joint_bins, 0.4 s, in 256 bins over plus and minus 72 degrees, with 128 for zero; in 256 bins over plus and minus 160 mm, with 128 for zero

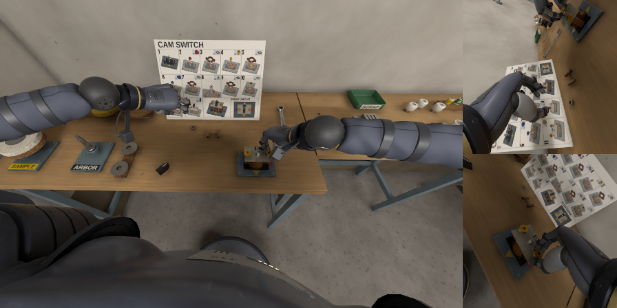R joints 91 39 -103 123 54 -54 53, 450 -32 941, 0 0 -100, 72 69 0, 13, tips 15 33 124, 24 61 125, 6 61 125, -10 40 58, -21 40 53. L joints 103 88 -109 126 79 -28 -33, 498 300 1012, 56 10 -82, -40 90 -16, 29, tips 15 -24 125, 24 -68 125, 7 -69 125, -10 -40 66, -21 -39 59. Torso joints 695. Head 14 56. Camera 119 17 1394, 54 13 -83, 24 -97 0

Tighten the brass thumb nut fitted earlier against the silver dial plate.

124 121 131 133 114 101 169 0 128 128 129 128 128 128 128 128 128 127 129 127 128 128 128 128 128 128 128 128 128 128 78 128 128 128 128 128 128 128 128 128 128 128 128 128 128 128 128 128 128
